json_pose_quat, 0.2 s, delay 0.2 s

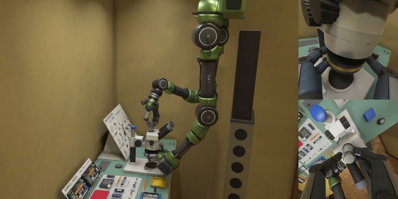R 380 79 1064, 0 -2 -100, -36 -93 2, 24, tips 0 -21 145, 12 20 146, -12 19 147. L 364 77 884, 77 -62 -16, -61 -79 10, 71, tips 0 45 145, 12 -53 146, -12 -32 145. Base. Camera -105 1579 1591, 31 -92 -23, -95 -32 3
{"right": {"position": [0.380, 0.079, 1.064], "rotation": [0.011, 0.983, -0.184, 0.004], "gripper": 0.024, "thumb": [0.000, -0.021, 0.145], "index": [0.012, 0.020, 0.146], "middle": [-0.012, 0.019, 0.147]}, "left": {"position": [0.364, 0.077, 0.884], "rotation": [0.247, 0.730, -0.215, 0.600], "gripper": 0.071, "thumb": [0.000, 0.045, 0.145], "index": [0.012, -0.053, 0.146], "middle": [-0.012, -0.032, 0.145]}, "base": [0.000, 0.000, 0.000]}

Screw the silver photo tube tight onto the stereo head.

{"right": {"position": [0.381, 0.079, 1.065], "rotation": [0.012, 0.981, -0.193, 0.007], "gripper": 0.032, "thumb": [0.000, -0.026, 0.145], "index": [0.012, 0.024, 0.146], "middle": [-0.012, 0.024, 0.147]}, "left": {"position": [0.363, 0.077, 0.884], "rotation": [0.245, 0.730, -0.217, 0.600], "gripper": 0.056, "thumb": [0.000, 0.032, 0.145], "index": [0.012, -0.029, 0.145], "middle": [-0.012, -0.030, 0.146]}}
